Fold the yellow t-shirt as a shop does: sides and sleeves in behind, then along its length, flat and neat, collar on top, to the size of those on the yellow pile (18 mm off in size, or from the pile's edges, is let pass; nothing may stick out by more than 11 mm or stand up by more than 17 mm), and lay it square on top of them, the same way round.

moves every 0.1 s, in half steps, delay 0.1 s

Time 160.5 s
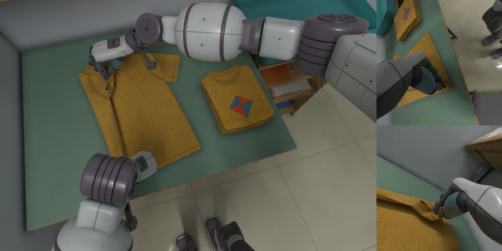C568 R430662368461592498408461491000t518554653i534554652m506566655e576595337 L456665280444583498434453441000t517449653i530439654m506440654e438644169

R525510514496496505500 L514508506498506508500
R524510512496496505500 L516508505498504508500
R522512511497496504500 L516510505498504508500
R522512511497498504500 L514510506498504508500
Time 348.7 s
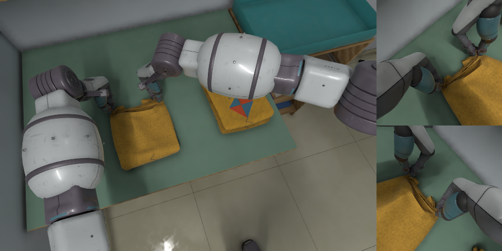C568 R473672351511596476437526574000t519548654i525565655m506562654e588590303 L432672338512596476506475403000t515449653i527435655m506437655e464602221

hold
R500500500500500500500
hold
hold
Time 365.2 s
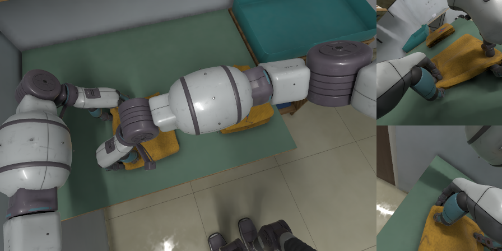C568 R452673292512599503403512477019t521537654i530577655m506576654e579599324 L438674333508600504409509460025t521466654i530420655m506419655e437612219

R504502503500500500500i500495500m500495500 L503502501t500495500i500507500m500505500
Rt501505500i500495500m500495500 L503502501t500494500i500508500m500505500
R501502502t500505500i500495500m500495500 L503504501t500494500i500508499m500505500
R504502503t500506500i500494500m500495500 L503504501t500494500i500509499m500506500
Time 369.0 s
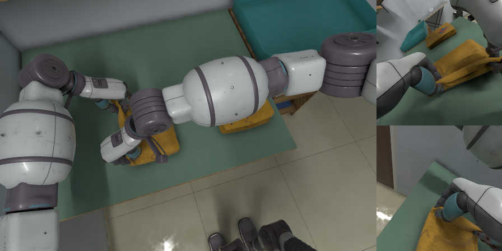C568 R456666293505600502403506476000t521546653i529566655m506565655e586597328 L442666335500600500408500460000t522453654i530432655m506435655e435610220

R500500500
hold
hold
hold
R508494502499500503500 L508494502499500503500
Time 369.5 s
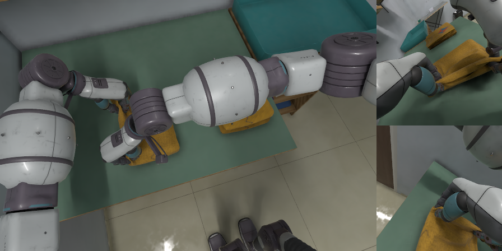C568 R456666293505600502403506476000t521546653i529566655m506565655e587597328 L442666335500600500408500460000t522453654i530432655m506435655e435610220

R516486505498500505500 L516486505497500506500
R524480507498500505500 L523478508498500508500
R527480508497500506500 L525478509498500508500
R528482510497500506500 L527480508496500509500
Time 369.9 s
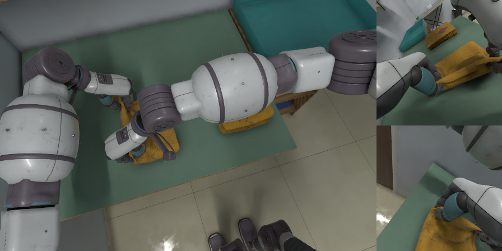C568 R460662295501600500403501476000t521546653i529566655m506565655e594597331 L446662337495600499409494460000t522453654i530432655m506435655e435609221

R530484509497500506500 L530482509496500509500
R531486511498500508500 L533484512496500509500
R534490513498500508500 L533488512496500509500
R536492512 L536494512498500508500
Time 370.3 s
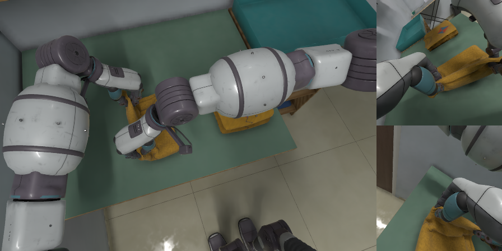C568 R466659297496600499403495476000t521546653i529566655m506565655e601598332 L452659338488599496409488460000t522453654i530432655m506435655e435609223

R536494512497500504500 L536496512498500508500
R536498512e542494511 L536496512497500506500
R539500513499500503500e542492511 L537496514498500505500
R537498514499500503500 L538496516498500505500
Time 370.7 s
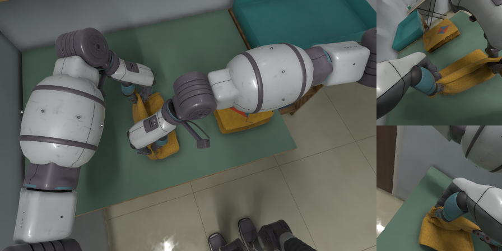C568 R475658300492600498403492477000t521546653i529566655m506565655e613597335 L461658342482598494410481460000t522453654i530432655m506435655e437610229

R537498514496500502500 L539498513498500505500
R537498514496500502500 L536498512498500505500
R536498512 L534498513498502505500
R534500513499500503500 L534498513498502505500
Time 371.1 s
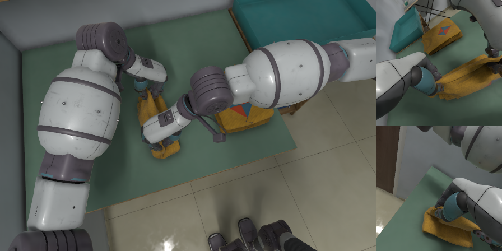C568 R483657303491599497403490477000t521546653i529566655m506565655e623597336 L469657344478597492411477461000t522453654i530432655m506435655e440611233

R532500513 L532500513498500505500
R529500512 L529502512498500505500
R524500510498500501500 L524500510
R514500504 L514498506
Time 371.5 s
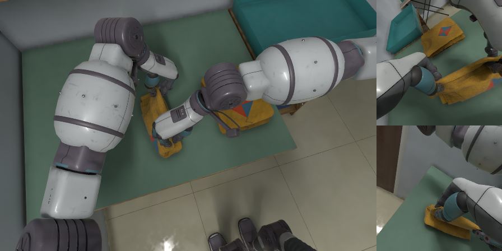C568 R489657305489599496403488477000t521546653i529566655m506565655e630596336 L475657347474596492412473462000t522453654i530432655m506435655e443612238

R505502502500500500500
R498500501
hold
hold
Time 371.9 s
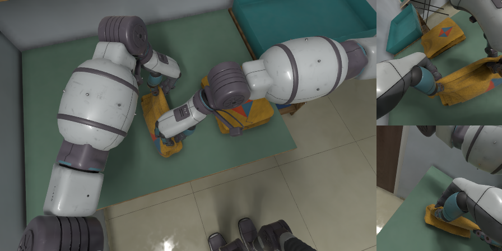C568 R489657305489599496403488477000t521546653i529566655m506565655e631596336 L476657347474596492412473462000t522453654i530432655m506435655e443612238

hold
R502500499
hold
hold
hold
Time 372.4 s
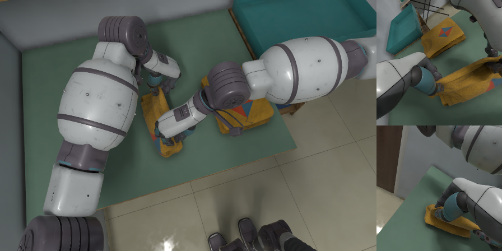C568 R489657305489599496403488477000t521546653i529566655m506565655e631596336 L476657347474596492412473462000t522453654i530432655m506435655e443612238

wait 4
R509500504 L509500504499500503500
R521498509501500502500 L521498509497500504500
R528498514499500503500 L529498512498500505500
R530498514 L530498514
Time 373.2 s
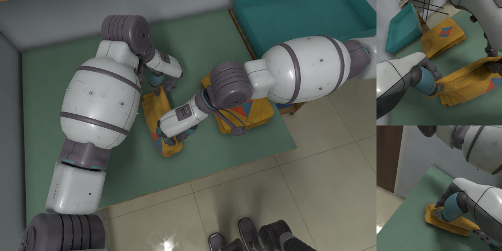C568 R492657307488599496404487477000t521546653i529566655m506565655e635595336 L478657348473596491412471462000t522453654i530432655m506435655e445612241

R533498514499500503500 L533498514497500504500
R533498514499500503500 L534498516498500505500
R536498517e539484504 L536498517498500505500
R536498517499500503500e540482503 L538498516498500505500
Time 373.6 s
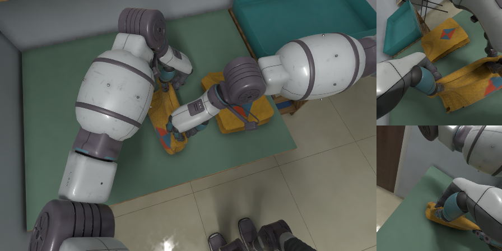C568 R499656310486599495404485477000t521547653i529566655m506565655e644593336 L485656351469595490413468462000t522453654i530432655m506435655e448612246

R539498518499500503500 L541498517498500505500
R541500517496500502500 L539498518498500505500
R541498517 L542496519500500504500
R541498517499500503500 L541498517498500505500
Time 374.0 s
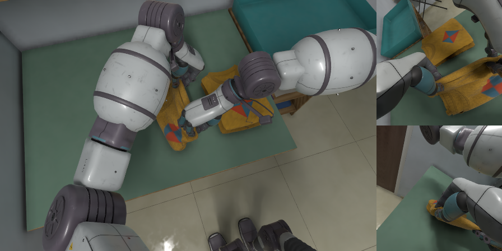C568 R508656314484599494404483477000t521547653i529566655m506565655e653590336 L494656355466593488415464462000t522453654i530432655m506435655e453613253

R541498517499500503500 L542498516498500505500
R541500517499500503500 L541498517
R540500520499500503500 L541498517499500503500
R542500519497500504500 L539500518497500504500
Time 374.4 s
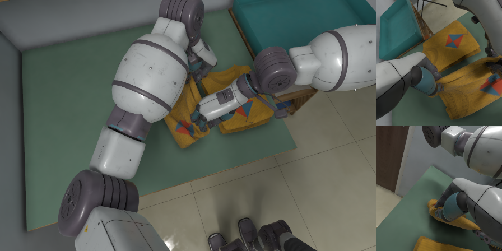C568 R516655317482598494404481477000t521547653i529566655m506565655e660588334 L502655358463592488416461463000t522453654i530432655m506435655e458613258

R540498515 L541498517500500504500
R538498516499500503500 L538500516500500504500
R535498515499500503500e535482493 L537498514499500503500
R534500513e533482494 L534498513499500503500
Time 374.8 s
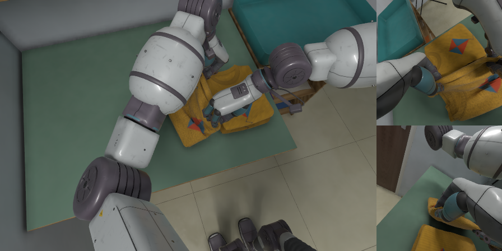C568 R524655320480598493405479477000t521547653i529566655m506565655e670585332 L510655362460591487417458463000t522453654i530432655m506435655e463613264

R532500513498500501500e530486493 L533500512499500503500
R531502511498500501500e529490491 L531502511499500503500
R529500512499500503500e527490490 L527498513499500503500
R524498510 L524496510499500503500
